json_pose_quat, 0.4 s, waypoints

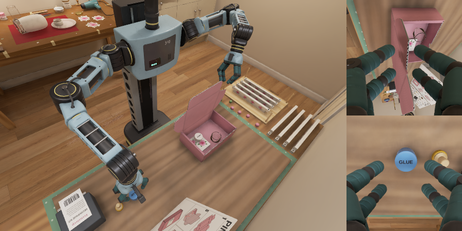R 520 -445 100, 0 0 -100, -1 -100 0, 50, tips 18 -33 131, 19 33 131, -19 33 131, -19 -33 131. L 421 182 255, 25 -44 -87, 97 11 22, 23, tips 19 20 131, 19 -19 131, -19 -20 131, -19 20 131. Base. Camera 741 -487 782, -45 45 -77, 65 76 6
{"right": {"position": [0.520, -0.445, 0.100], "rotation": [0.002, -1.000, 0.005, 0.002], "gripper": 0.050, "thumb": [0.018, -0.033, 0.131], "index": [0.019, 0.033, 0.131], "middle": [-0.019, 0.033, 0.131], "ring": [-0.019, -0.033, 0.131]}, "left": {"position": [0.421, 0.182, 0.255], "rotation": [0.247, 0.662, 0.704, -0.077], "gripper": 0.023, "thumb": [0.019, 0.020, 0.131], "index": [0.019, -0.019, 0.131], "middle": [-0.019, -0.020, 0.131], "ring": [-0.019, 0.020, 0.131]}, "base": [0.000, 0.000, 0.000]}

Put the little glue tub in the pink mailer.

{"right": {"position": [0.520, -0.447, 0.032], "rotation": [0.002, -1.000, 0.005, 0.001], "gripper": 0.051, "index": [0.019, 0.034, 0.131], "ring": [-0.019, -0.034, 0.131]}, "left": {"index": [0.019, -0.020, 0.131]}}
